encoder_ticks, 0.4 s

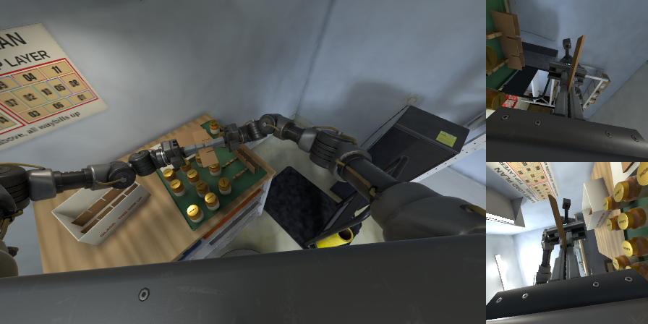R joints 62 9 -76 54 -41 56 -56, 546 94 248, -31 95 0, 0 0 -100, 2. L joints 66 48 -111 97 27 27 -23, 540 124 248, 28 -96 0, 0 0 100, 2. Torso joints 823. Base. Head -5 55. Camera 122 -6 728, 57 -5 -82, -8 -100 0
2748,2154,1186,2661,1586,2687,1406,2,2798,2600,784,3155,2355,2351,1786,2,823,0,0,2048,1995,2673

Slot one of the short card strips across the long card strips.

2748,2153,1185,2660,1586,2687,1406,22,2799,2600,783,3155,2354,2350,1785,0,823,0,0,2048,1995,2673
